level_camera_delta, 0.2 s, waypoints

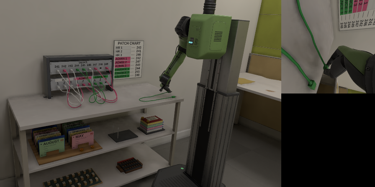R 271 559 1914, 63 66 41, -52 -4 85, 2, tips 15 34 124, 16 58 125, 6 44 67, -10 40 58. Base. Camera 1352, 2 30 95, 100 -7 0

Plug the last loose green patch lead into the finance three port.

R499493499501499500498t505534483i507466481m500500498r500501498 B500500500
